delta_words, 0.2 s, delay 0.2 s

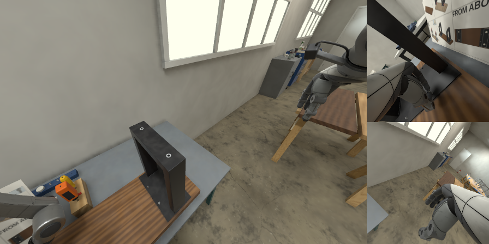R 369 197 317, 0 100 0, 59 0 80, 62, tips 12 12 134, 25 90 135, 6 90 135, -11 91 131. L -551 741 30, 9 97 -21, 77 7 64, 0, tips 18 -38 122, 19 -61 124, 7 -47 73, -11 -45 65. Base. Head -2 37. Camera 1465, 0 61 79, 100 0 0

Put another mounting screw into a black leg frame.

R right 0t500500500i500500500m500500500r500500500 L left 1 down 6 near 1t499497499i501504498m500500500r500500500 B500500500
